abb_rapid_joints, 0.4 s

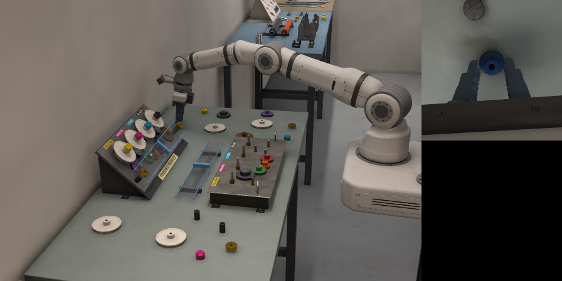R joints 18 71 36 4 65 -27, 812 -228 36, 15 2 -99, 13 -99 0, 30. Torso joints 503. Base. Camera 105 1619 823, 28 -87 -41, -96 -29 -3
MoveAbsJ [17.9,71.1,35.8,4.1,65.4,-27.1], vmax, fine, tool0;
g_MoveTo 29.9;
Set_torso [503.3];
Set_base [0.0,0.0,0.0];

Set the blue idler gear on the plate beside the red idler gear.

MoveAbsJ [17.9,71.9,35.9,4.1,64.5,-27.2], vmax, fine, tool0;
